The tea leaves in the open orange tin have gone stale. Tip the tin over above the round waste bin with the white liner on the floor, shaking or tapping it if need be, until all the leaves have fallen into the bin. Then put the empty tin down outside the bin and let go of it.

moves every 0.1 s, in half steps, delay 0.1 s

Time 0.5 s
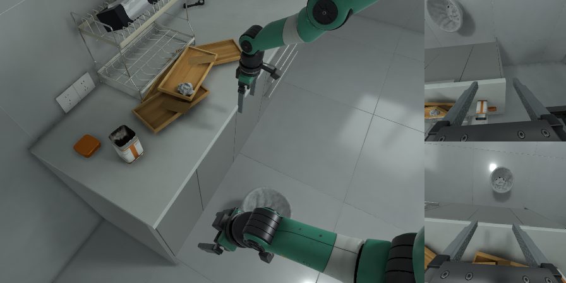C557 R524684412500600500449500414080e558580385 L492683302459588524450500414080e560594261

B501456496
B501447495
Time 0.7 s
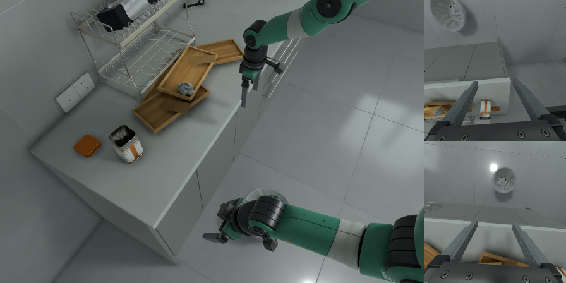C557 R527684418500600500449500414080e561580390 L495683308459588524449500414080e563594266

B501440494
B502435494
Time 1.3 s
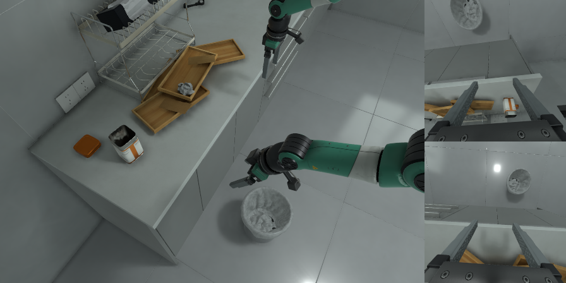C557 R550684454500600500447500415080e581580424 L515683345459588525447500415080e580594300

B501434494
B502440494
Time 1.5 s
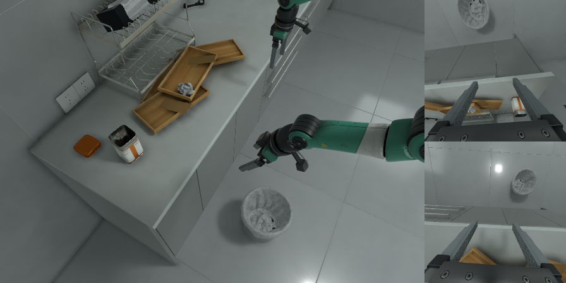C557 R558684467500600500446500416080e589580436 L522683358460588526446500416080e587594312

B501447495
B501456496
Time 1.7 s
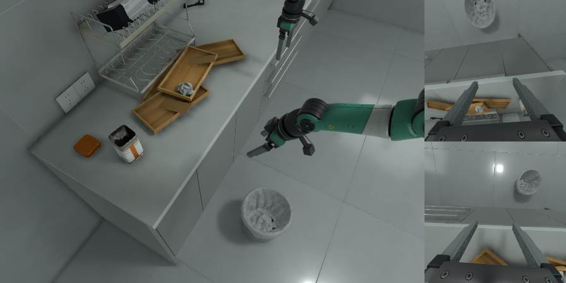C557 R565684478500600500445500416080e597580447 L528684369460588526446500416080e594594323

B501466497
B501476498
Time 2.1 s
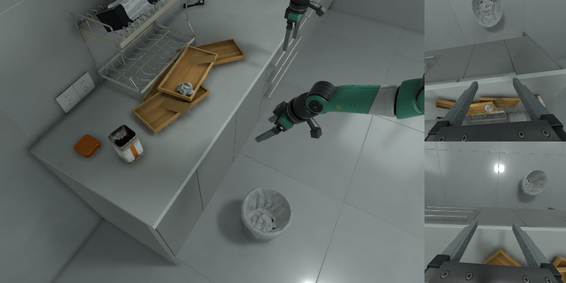C557 R573684489500600500445500417080e605580460 L535683381460588526445500416080e601594337

hold
hold
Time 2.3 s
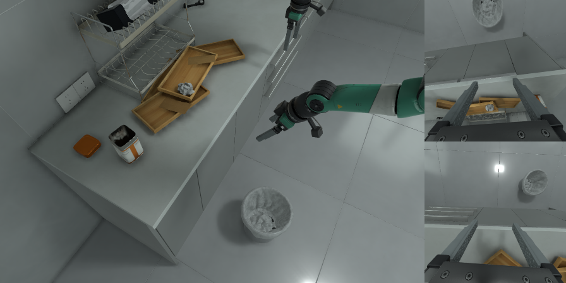C557 R573684489500600500445500417080e606580461 L535683381460588526445500417080e602594337

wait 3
R500504500e500504500 L500504500
R500510500e500510500 L500510500e500510500
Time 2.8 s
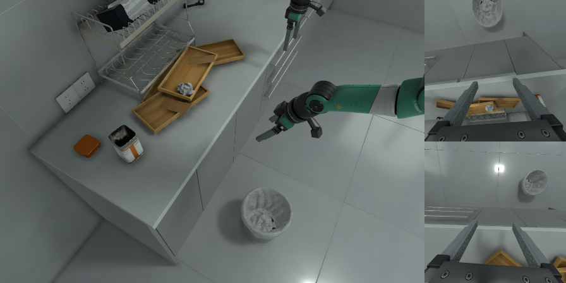C557 R573684489500600500445500417080e606580461 L535683381460588526445500417080e601594337

R500518500e500518500 L500518500e500518500
R500528500e500528500 L500528500e500528500
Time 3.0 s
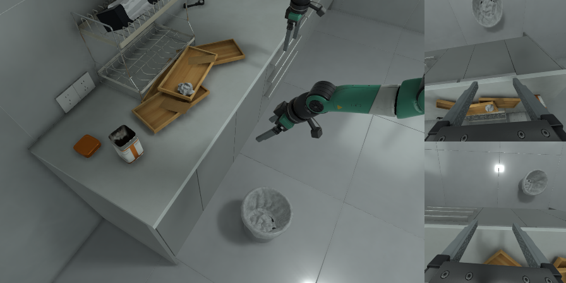C557 R573685489500600500445500417080e606580461 L535684381460588526445500417080e601594337

R500536500e500538500 L500536500e500536500
R500546500e500546500 L500544500e500546500
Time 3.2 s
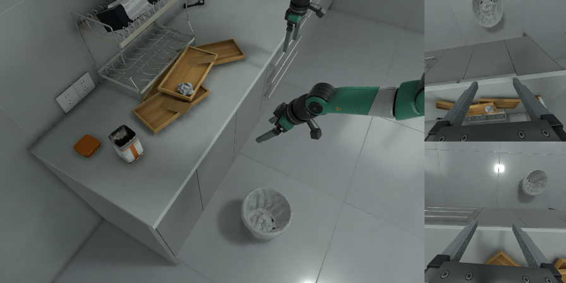C557 R573686489500600500445500417080e606582461 L535686381460588526445500417080e601596337

R500554500e494546505 L500552500e500552500
R500562500e481536516 L500560500e498556502
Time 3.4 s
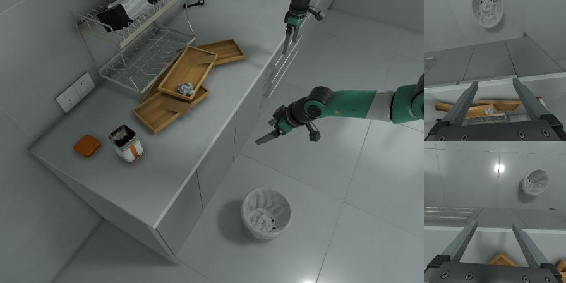C557 R573690489500600500445500417080e606585461 L535689381460588526445500417080e601599337

R498570502e479536518 L500570500e494560505
R498570500e485544511 L500572500e494562505
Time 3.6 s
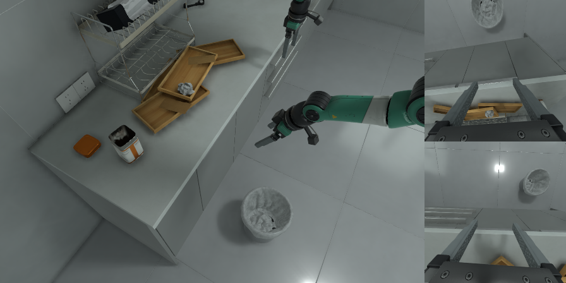C557 R573694489500600500445500417080e605589462 L535694381460588526445500417080e601603337

R498568500e494556505 L500570500e496564502
R500568500e498562500 L500566500e498562500
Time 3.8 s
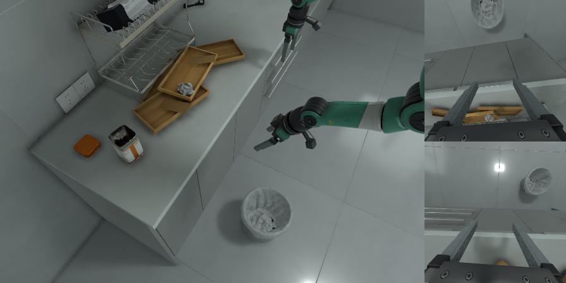C557 R573700489499600500445500417080e603592463 L535699381460588526445500417080e601608338

R498566502e500562500 L500564500e498562500
R498566502e500562500 L500562500e500562500
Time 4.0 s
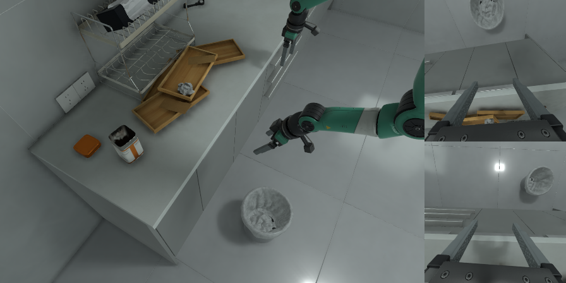C557 R573705489499600500445500417080e603596463 L535704381460588526445500417080e601613338

R498564502e500562500 L502562500e502562500
R498566502e502564500 L500564500e500562500
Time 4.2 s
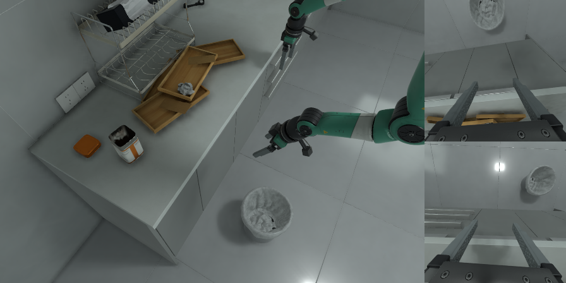C557 R573710489499600501445500417080e603601463 L535709381460588526445500417080e601618338

R498568502e502564500 L500566500e498562500
R498568500e502564498 L500566500e498562502
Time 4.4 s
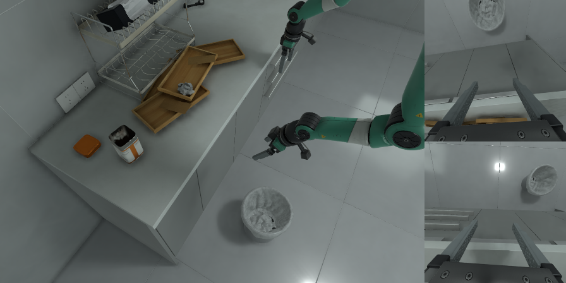C557 R573715489499600501445500417080e603606463 L535714381460588526445500417080e601623338

R498568500e502564498 L500564500e498562500
R498564500e500562500 L500562500e502562500
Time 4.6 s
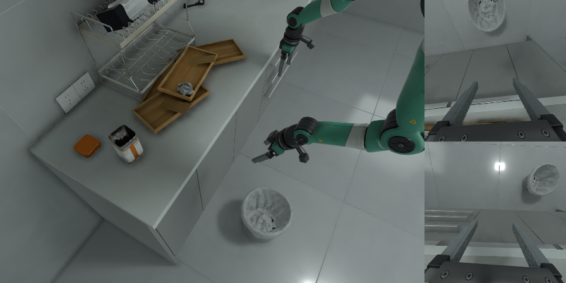C557 R573720489499600501445500417080e603611463 L535720381460588526445500417080e601628338

R498564502e500562500 L500562500e500562500
R498566502e500562500 L500564500e500562500
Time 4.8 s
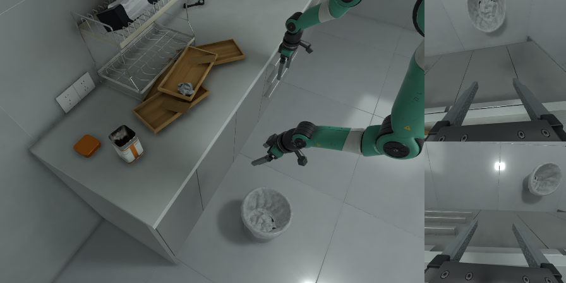C557 R573725489499600501445500417080e603617463 L535724381460588526445500417080e601633338

R500568502e502564500 L500564500e500562500
R500568502e502564500 L500566500e498562500
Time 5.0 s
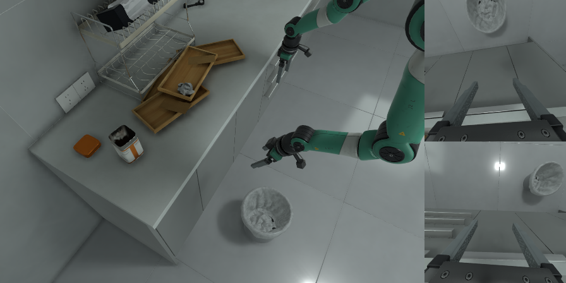C557 R573730489499600501445500417080e603621463 L535729381460588526445500417080e601638338

R500564500e500562500 L500562500e500562500
R498564500e500562500 L500562500e500562500
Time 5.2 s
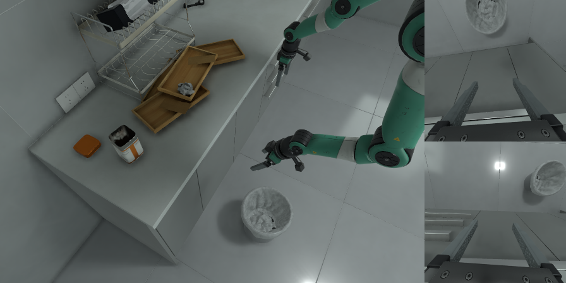C557 R573735489499600501445500417080e603626463 L535734381460588526445500417080e601643338

R498564500e500562500 L500562500e500562500
R498566500e500564500 L500564500e500562500
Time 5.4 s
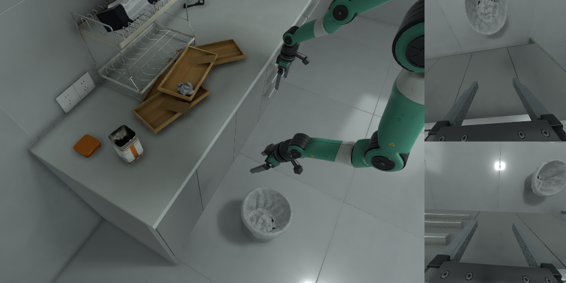C557 R573740489499600500445500417080e603631463 L535739381460588526445500417080e601648338

R498566502e500564500 L500564500e500562500
R498566502e500564500 L500564500e500562500
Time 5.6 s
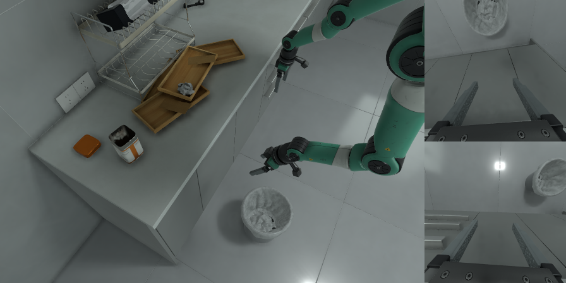C557 R573745489500600500445500417080e603636463 L535744381460588526445500417080e601653338

R498568502e502564500 L500566500e498562500
R498566502e502564500 L500564500e500562500
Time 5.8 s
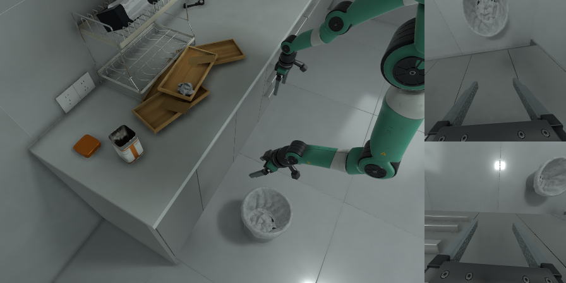C557 R573749489499600500445500417080e603641463 L535748381460588526445500417080e601658338

R500568500e502564500 L500566500e498562500
R498566500e502564500 L500564500e500562500
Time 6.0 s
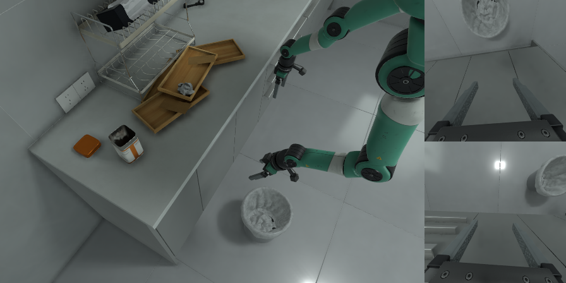C557 R573755489499600501445500417080e603646463 L535754381460588526445500417080e601663338

R498566500e500564500 L500564500e500562500
R498564500e500562500 L500562500e500562500
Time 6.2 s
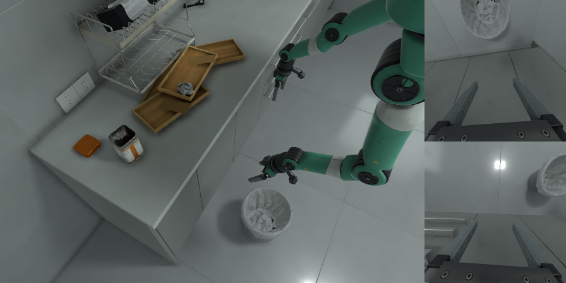C557 R573760489499600501445500417080e603651463 L535759381460588526445500417080e601668338

R498566502e500564500 L500564500e500562500
R498564502e500562500 L500564500e500562500
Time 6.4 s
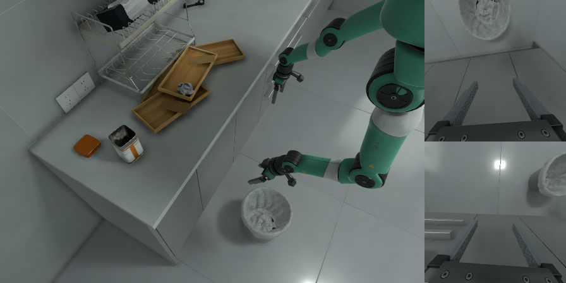C557 R573765489499600501445500417080e603656463 L535764381460588526445500417080e601673338

R500566502e500564500 L500564500e500562500
R500564502e500562500 L500562500e500562500
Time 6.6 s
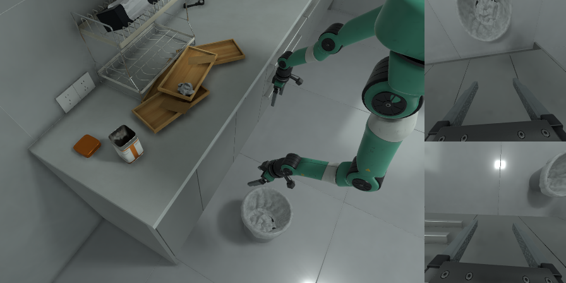C557 R573770489499600501445500417080e603661463 L535769381460588526445500417080e601678338

R500560500e502566498 L500558500e504562498
R498554500e521584482 L502552500e506560495
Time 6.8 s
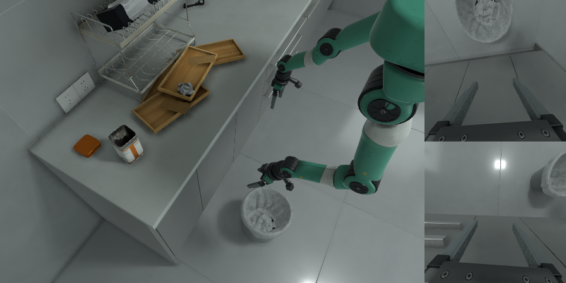C557 R573775489499600500445500417080e603666463 L535774381460588526445500417080e601683338

R498544500e522576480 L500544500e506550497
R500536500e519560484 L500534498e504540498
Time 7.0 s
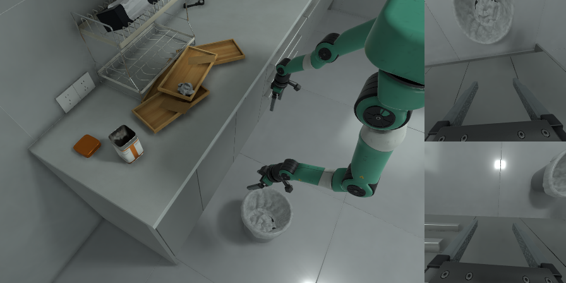C557 R573779489500600500445500417080e604672463 L535778381460588526445500417080e601688337

R502524500e507534493 L500524500e502526500
R500516500e502518498 L500516500e500516500
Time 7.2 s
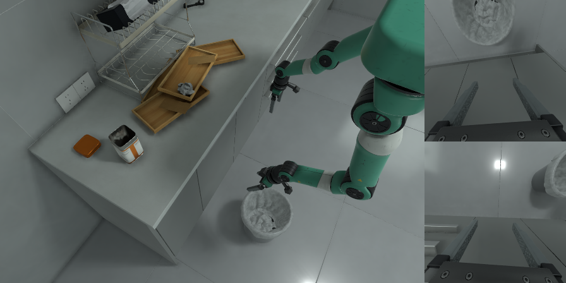C557 R573782489500600500445500417080e606678461 L535781381460588526445500417080e602692337

Re500508500
hold
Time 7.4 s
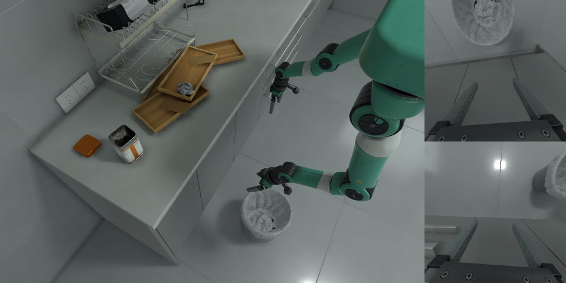C557 R573784489500600500445500417080e606680461 L535783381460588526445500417080e602693337

L500502500
hold
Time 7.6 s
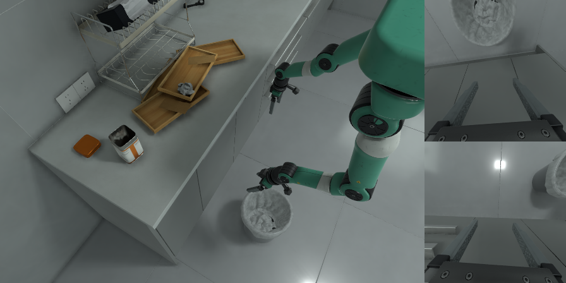C557 R573784489500600500445500417080e606680461 L535783381460588526445500417080e602694337

hold
L500502500
R502510500e500508500 L500510500e498508500
R502524500e500522500 L500524500e498522500
R500542500e494534505 L500542500e498540502
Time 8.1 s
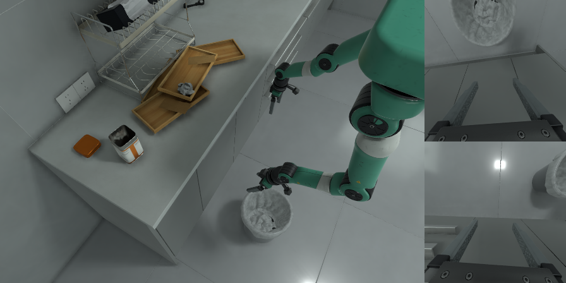C557 R573784489500600500445500417080e606680461 L535784381460588526445500417080e602694337

R500558500e479530518 L500558500e496552502
R498570500e479536518 L500568500e494560505
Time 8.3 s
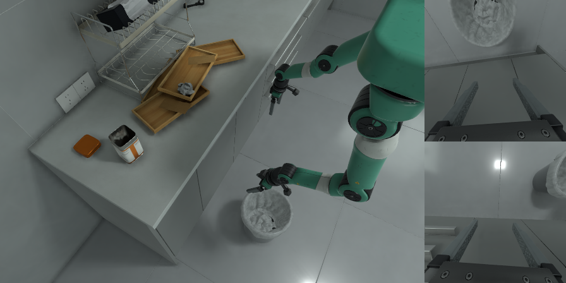C557 R573786489500600500445500417080e606682461 L535785381460588526445500417080e601696337

R498570500e485544513 L498570500e496562502
R498568502e494556505 L500568500e496564502
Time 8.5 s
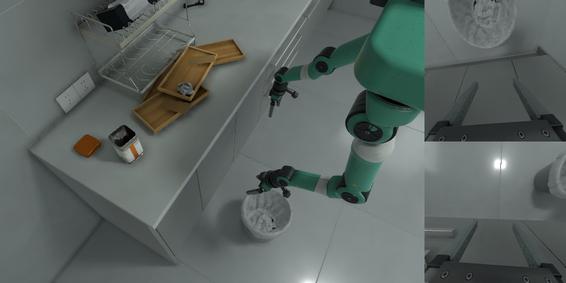C557 R573792489500600500445500417080e604685463 L535791381460588526445500417080e601701337

R500566500e498560502 L500566498e498562500
R500566502e500564500 L500564500e498562500
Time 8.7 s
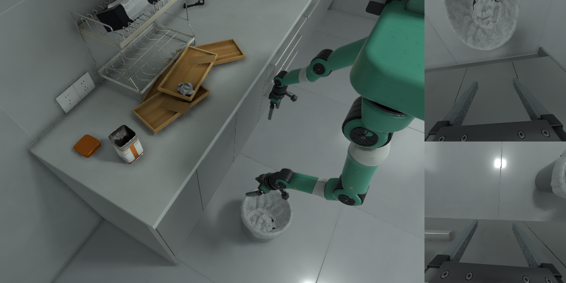C557 R573797489500600500445500417080e603689463 L535797381460588526445500417080e601706338

R498566502e500564500 L500564500e500562500
R498566502e502564500 L500564500e500562500
